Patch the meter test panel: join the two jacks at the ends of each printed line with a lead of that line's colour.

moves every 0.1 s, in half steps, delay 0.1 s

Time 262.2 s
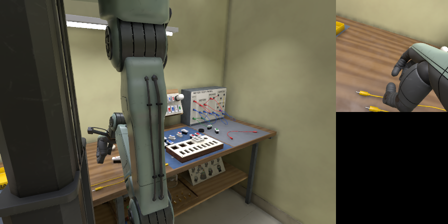C515 R423605434469594490462498592009t522537628i524576630m508552589r487549580e490590344

B493500496
hold
hold
hold
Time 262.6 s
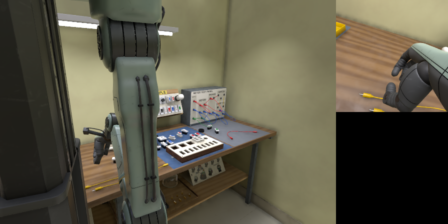C515 R420605433469594490463498593009t522537628i524576630m508552589r487549580e487590343

R494520494500494502500 B500500500
R483542489498490506500
R475560485496484508500
R473570483496482508500
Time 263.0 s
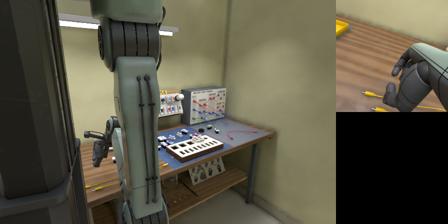C515 R419609432467594488459497591009t522537628i524576630m508552589r487549580e487590341

R473578483496482508500
R473580483498484508500
R477572485500490506500
R483560489
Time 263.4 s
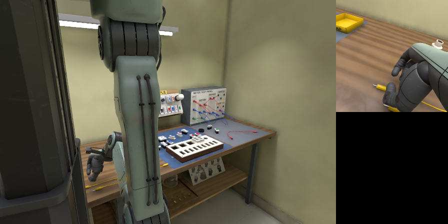C515 R413626429464591481447497585009t522537628i524576630m508552589r487549580e488589339

R492544494
R496532496500500500500
R498518498
R500504500
